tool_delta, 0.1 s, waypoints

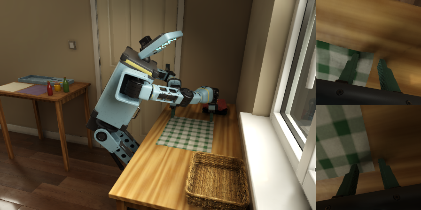R 423 713 1555, 6 100 -5, 25 3 97, 39. L 141 721 1632, -2 100 -3, 26 4 96, 38. Base. Camera 1508, 1 37 93, 100 -3 0

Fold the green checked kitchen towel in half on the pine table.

R500501506500500500500 L500500504 B500500500
